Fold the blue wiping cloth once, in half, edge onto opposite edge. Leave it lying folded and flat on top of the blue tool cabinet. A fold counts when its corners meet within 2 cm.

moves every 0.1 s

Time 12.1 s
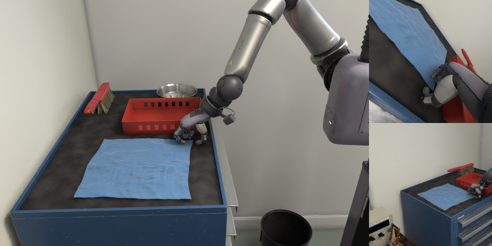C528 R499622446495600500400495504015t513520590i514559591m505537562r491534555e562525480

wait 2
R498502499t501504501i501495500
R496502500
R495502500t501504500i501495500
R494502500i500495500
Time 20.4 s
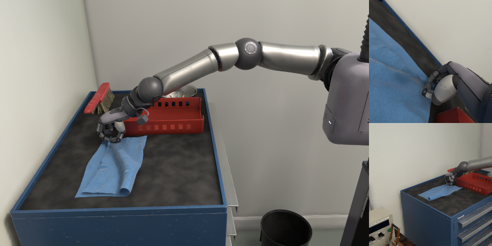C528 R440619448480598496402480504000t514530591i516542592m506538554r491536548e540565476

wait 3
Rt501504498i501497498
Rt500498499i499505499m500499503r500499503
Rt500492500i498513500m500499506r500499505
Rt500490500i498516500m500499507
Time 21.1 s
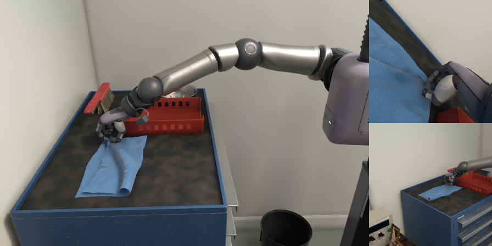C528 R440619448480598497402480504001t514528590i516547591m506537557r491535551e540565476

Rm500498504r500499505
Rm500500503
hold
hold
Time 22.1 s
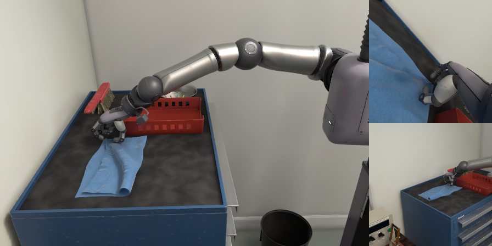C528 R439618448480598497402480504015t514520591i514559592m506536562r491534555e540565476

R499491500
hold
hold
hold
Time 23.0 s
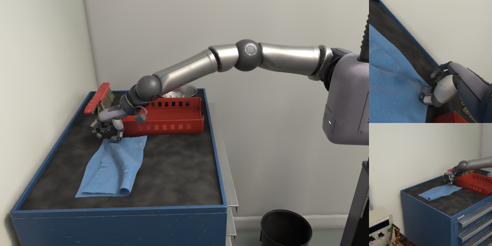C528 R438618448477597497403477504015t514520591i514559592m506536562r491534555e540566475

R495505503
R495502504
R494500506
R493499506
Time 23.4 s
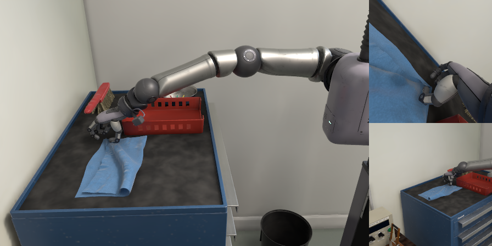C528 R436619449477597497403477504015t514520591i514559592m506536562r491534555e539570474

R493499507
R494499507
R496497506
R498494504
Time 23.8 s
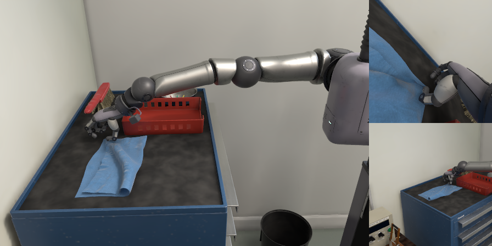C528 R433619452477597497403477504015t514520591i514559592m506536562r491534555e539577470

R500487502
R501482500
R501484500
hold
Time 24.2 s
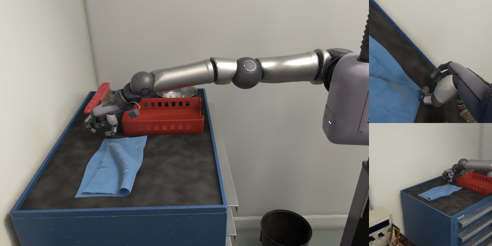C528 R433615452476597497403477504015t514520591i514559592m506536562r491534555e539576469

hold
hold
hold
hold
R506497496500499499500t500503500i500496500
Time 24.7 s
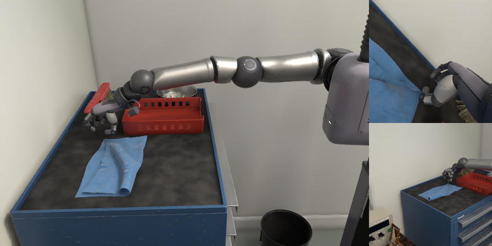C528 R433614452476597497403477504015t514520591i514559592m506536562r491534555e539576469

R512498493501499498500t500503499i500498499
R516504493501498495500t500503500i500497500
R515513495502498493500i500499500
R510517497501498492500t500503499i500497499m500500498r500500498
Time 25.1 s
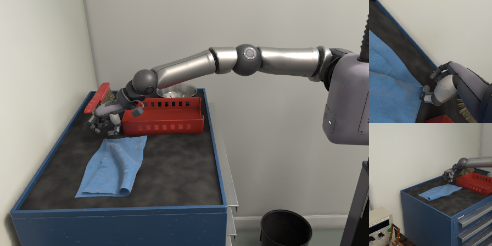C528 R437615451480598497402481502010t514523591i514556591m506536562r491534556e539569474

R505517497501498494500t500499500i500499500m499500500r501500500
R502511498t500501499i500497499m500500499r500500499
Rt500499500i500499500m500500501r500500501
Ri500501501
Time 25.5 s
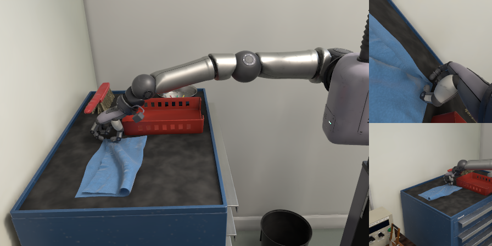C528 R438620450486599498401486500008t514524590i515554591m505536561r492534555e539573472

hold
Rt500500501
hold
R502500500t500504501i500495500
R502502500t500505500
R502502501i500495500
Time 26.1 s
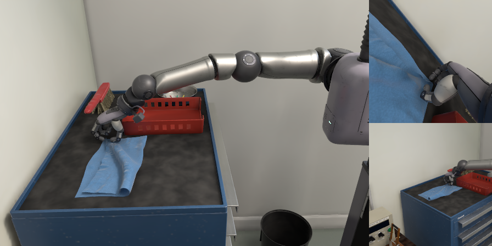C528 R438621450486599498401486500005t514526591i515552592m505536562r492534555e539573472

Ri501495500
Ri501495500
Rt500497500i501495500
Rt500496500i500495499
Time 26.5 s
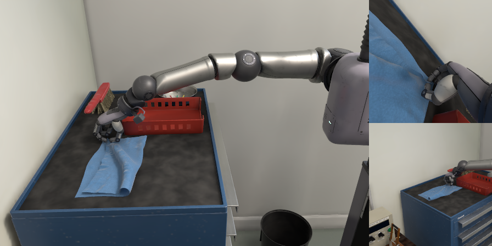C528 R438621450486599498401486500001t514528591i516547592m505536562r492534555e539573473

Ri500495499
Ri500495499
Ri501496499
Rt500501500i500499500
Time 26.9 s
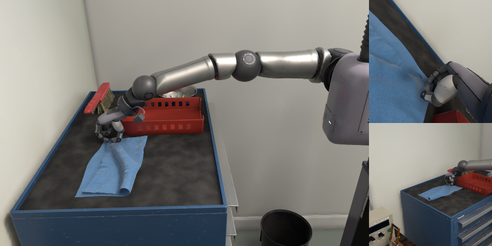C528 R438621450486599498401486500001t514525590i516541591m505536562r492534555e539573473

Rt500504499i500498499m500500499r500500499
Rt501506498i501497498m500500497r500500497
Ri501496498
Rt501504499m500500497
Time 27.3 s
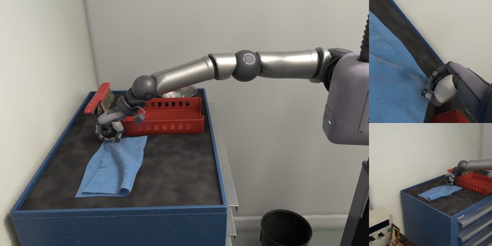C528 R438621450486599498401486500000t515529589i517539590m506536560r492534553e539573473

Rt500504499i500497498m500500497r500500498
Ri500497498r500500498
Rt500504499m500500497r500500498
R499499501r500500498
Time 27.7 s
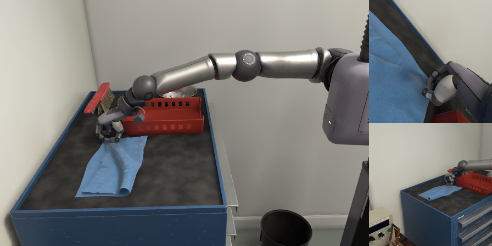C528 R438621450486599498401486500000t514530590i517539590m506536556r492534551e539573473

R497499502500500502500m500500498r500501498
R495499502500500503500m500501498
R494499503500500504500r500501499
R494498503500500504500r500501499
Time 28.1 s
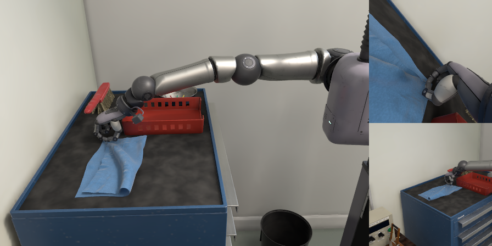C528 R436621451483598498401483500000t514530590i517539590m506537554r492535549e539575471

R494498504499500504500
R495499504499500504500
R496499504
hold
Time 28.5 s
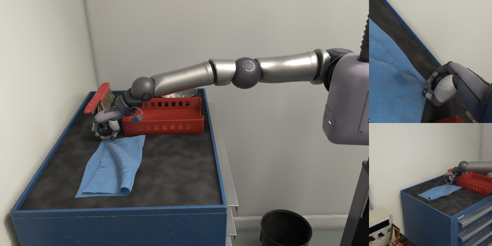C528 R434621453479598497402479500000t514530590i517539590m506537554r492535548e539577471

hold
hold
hold
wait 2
R498499500500500502500e500506495
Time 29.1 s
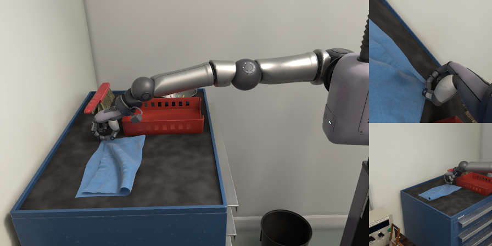C528 R434621453479598497402479500000t514530590i517539590m506537554r492535548e539578470

R496499501500500504500e501510493
R495498502499500505500e501511493
R495498503499500505500
R496496504499500504500
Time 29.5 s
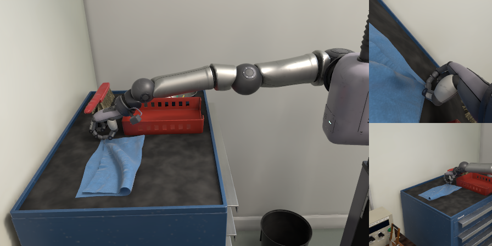C528 R432621454474597496403474501000t514530590i517539590m506537554r492535548e540581468

R497493503500500503500e500495506
R498483501
R500476499e498476517
R502479498500500501500e497479517
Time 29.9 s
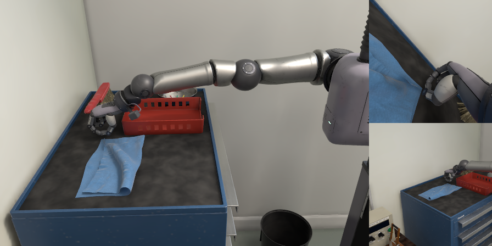C528 R431616454472596496404472501000t514530590i517539590m506537554r492535548e539579470

R502486498e499485513
Rt501502500i500501500
Rm500500501r500500501
Rm500500502r500500502
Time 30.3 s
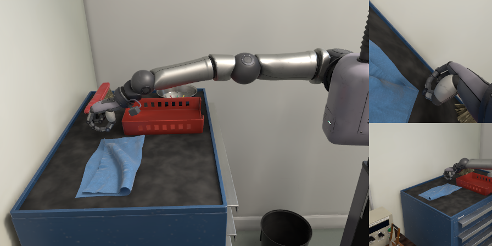C528 R431614454472596496404472501000t515531590i517541591m506537555r492535549e539575473

Rt500502499
R503493498t499500500i500502500m500499502r500499502
R505484497t498492502i498512502m500499504r500499503
R511472495500500499500t499483501i498523501m500499506r500499504
R520463492501500496500t498483501i496523500m500500505r500499504
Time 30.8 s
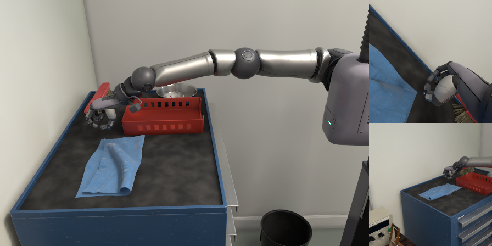C528 R432610453472596496404472500007t513524591i515551592m506536559r492534552e539570476

R533458489501501494500t499487500i497517499
R546458486501501492500t499493499
R558463484501501491500r500500501e525437527
R566471483501501491500i500501500e529441525
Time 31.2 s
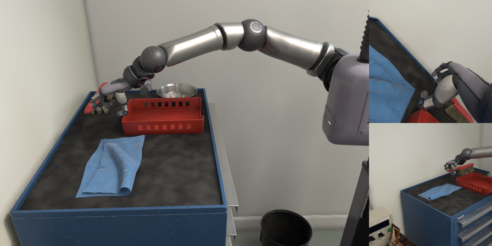C528 R445597449479598497402479501028t512511591i513568592m506537562r492534555e544551483

R570478482501501491500t501499500e531448521
R572484482501501491500e532454515
R569490482502501490500e530462511
R564494483502501490500e526470507
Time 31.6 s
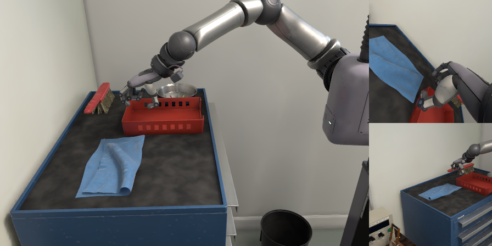C528 R467591444488599498401488502029t513510591i513568592m506537562r492534556e555534489

R554497485501501490500e519479505
R543499487501501490500
R530500491501500492500
R517500494
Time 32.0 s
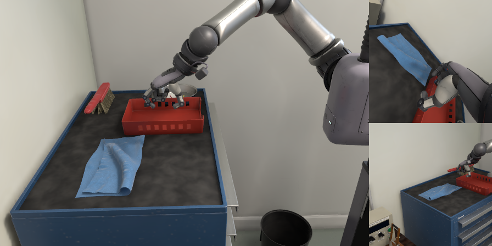C528 R483590440498600500400498503029t513510591i513568592m506537562r492534556e560528490

hold
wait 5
R500500499
hold
hold
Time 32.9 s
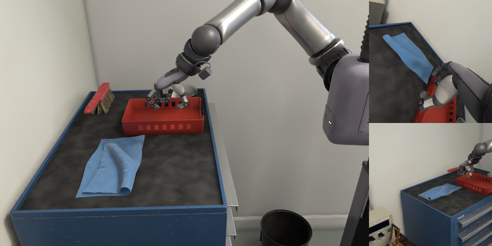C528 R484591439500600500400500503029t513510591i513568592m506537562r492534556e560528490

R494502495500494501500t501509500i501492500
R486504490499487502500t501513500i501488500
R477508484499481503500i501488500
R470512480499478504500i502488500
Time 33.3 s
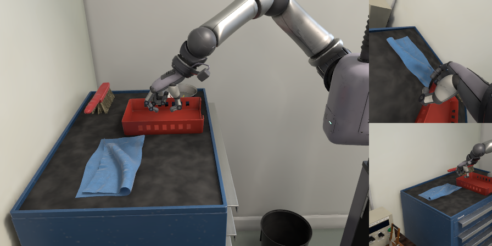C528 R481592437499600499400499492014t514521591i514558592m506537562r492534556e558531490

R466518477499478504500i501495500
R464524476499478504500t500502500i500495500
R465530476498478504500t500506500i500496500
R468535478498478504500t500498499i500498499
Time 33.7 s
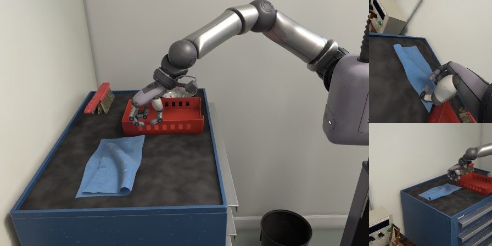C528 R469599429495600497406495468006t514525591i515551592m506537562r492534556e549543488

R474538483498478505500t500500498i501495498m500500498r500500498
R481538487498478505500t500502500i500499500m500500501r500501500
R488534492499480504500t500503500r500500501
R494528496499483503500t500503501r500500501
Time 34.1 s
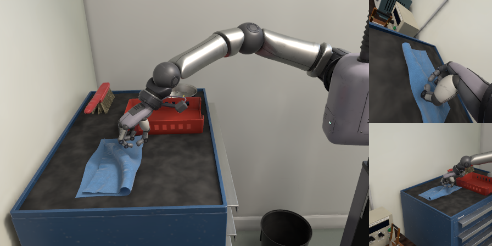C528 R461611424492599494417490446003t514527590i515548591m506536562r492534555e542558486

R498522498500488503500t500499500e494526505
R500518499t500502499i500497499m500500499r500500499
R501514499t500502500i500501500m499500500
R501511500t500503499i500498499m500500499
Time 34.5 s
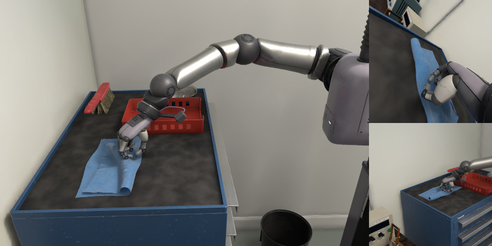C528 R461618424490599493423488437001t514528590i515548591m505536562r492534555e540565487

R501509500t500502500i500501500m500500501
R501508500r500500501
R501506499
R501505499
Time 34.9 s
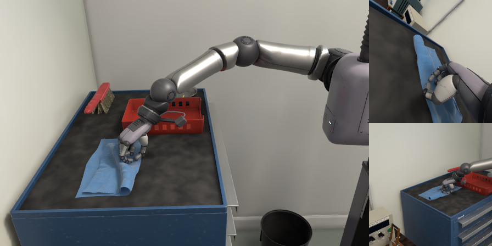C528 R461621424490599493423488437000t514530590i515548591m505536563r492534556e540566487

hold
Rm500500499
hold
hold
R499500498t500489501i499509500
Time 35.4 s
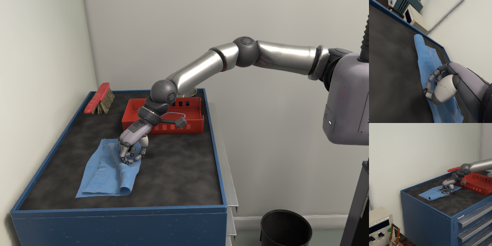C528 R461622424490599493423488437000t514531590i515549591m505536562r492534556e540566487

R497500496t499479502i498517500
R496500495t498472500i497519500
R496501495500500499500t497477498
R497502496t499484497
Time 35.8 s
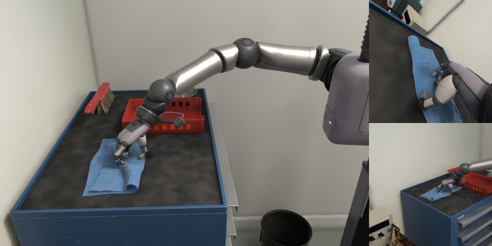C528 R459621423490599493423488437030t512508591i513567592m505536562r492534556e540567485

R497504497t500491496
R496504497t501495496i500501500
R496504497t502497496
R496504497t502500496
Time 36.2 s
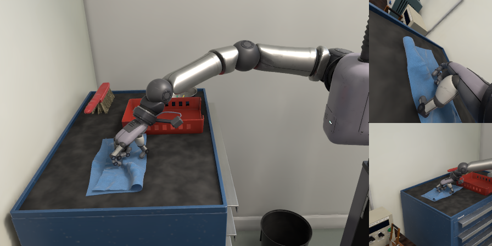C528 R458620422491599493423489437038t511502591i513569591m505536562r492534556e539568482

R496504496t502501496
R496504495t502502496
R496504495t502502496
Rt502502496
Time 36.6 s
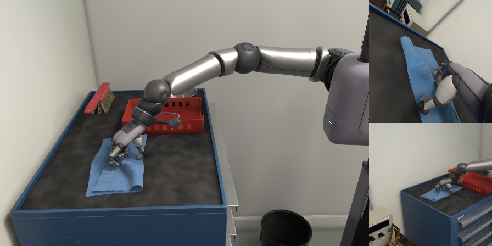C528 R457621421491599493423489437034t512507591i513569591m505536562r492534556e539570480

R498503498
Rt502499496
hold
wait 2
R503502499
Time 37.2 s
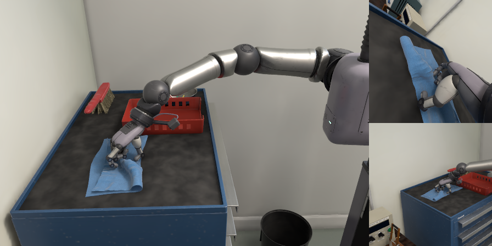C528 R457621421491599493423489437030t514511590i513569591m505536562r492534556e539570480

R505502500t500496497
R508501500
R510501501t500495497
R511501501
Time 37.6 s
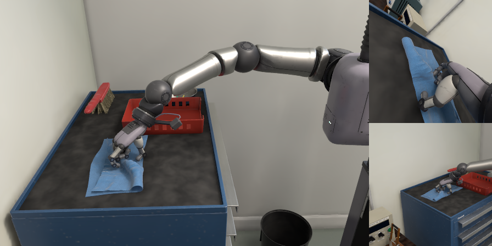C528 R458621421491599493423488437030t513510590i513569591m505536562r492534556e539568482

R510500501
R507496500
R504490499t501496497
R502482498t501496497
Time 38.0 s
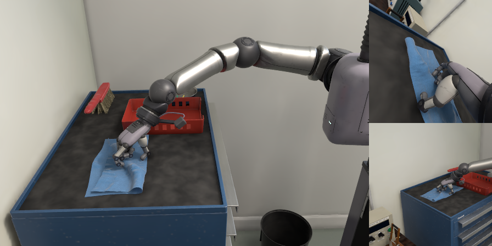C528 R461620421491599493423489437031t513509591i513569591m505536562r492534556e540566484

R501476496500501500500t500499499
R500475492500506499500t500501500
R500477488501511498500
R500484490501510498500
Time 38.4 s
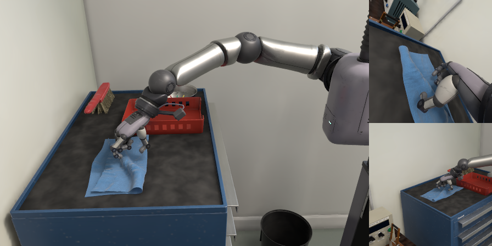C528 R460613419492599493420489441031t513509591i513569591m505536562r492534556e541561482

hold
hold
hold
hold
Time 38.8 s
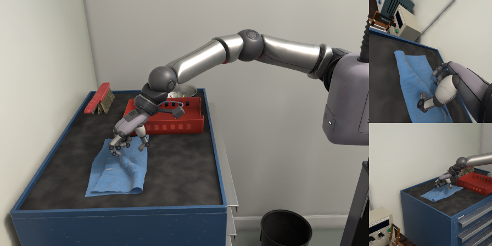C528 R460611418493600494417491446031t513509591i513569591m505536562r492534556e541560479

R501499499
R503494500501503499500e501498501
R508485502501507498500
R516475507501511498500
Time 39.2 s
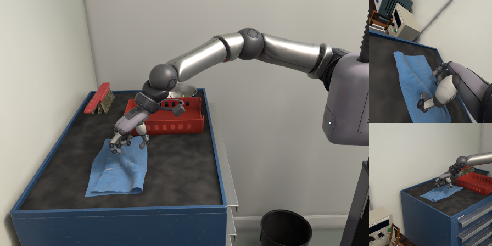C528 R461608418494600495414492449031t513509591i513569591m505536562r492534556e541559479

R526468513501514498500
R537465519502515497500
R545466524502515497500
R549470527502515497500
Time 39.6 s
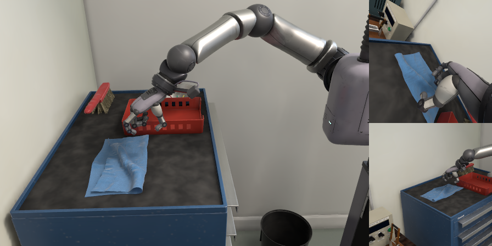C528 R473598425496600498407495464031t513509591i513569591m505536562r492534556e548544485

R548475527501515497500e533458525
R543480523501515496500e530467520
R536486519501515496500e524475513
R525491513502512497500
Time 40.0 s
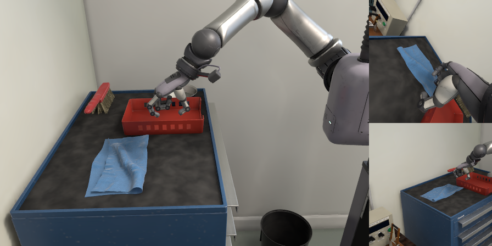C528 R486591432499600499402499480031t513509591i513569591m505536562r492534556e558531492

R515495507
hold
hold
hold
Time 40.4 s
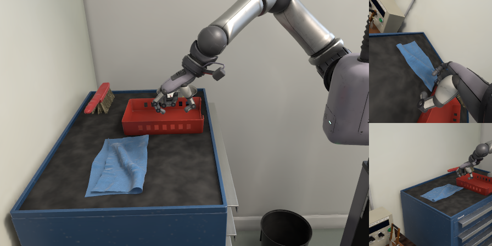C528 R489591434500600500401500484031t513509591i513569591m505536562r492534556e561528493

hold
hold
hold
hold
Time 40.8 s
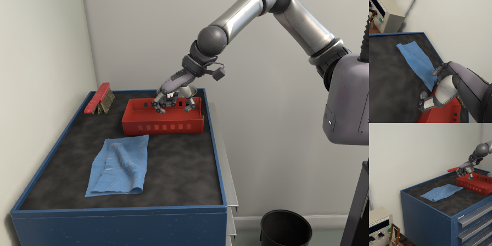C528 R489591434500600500401500484031t513509591i513569591m505536562r492534556e561528493

hold
hold
hold
hold
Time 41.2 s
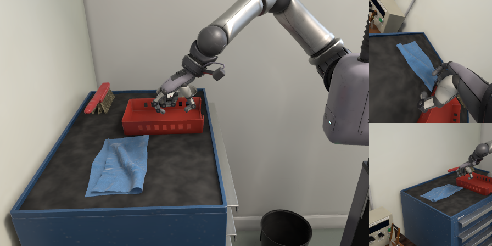C528 R489591434500600500401500484031t513509591i513569591m505536562r492534556e561528493

done
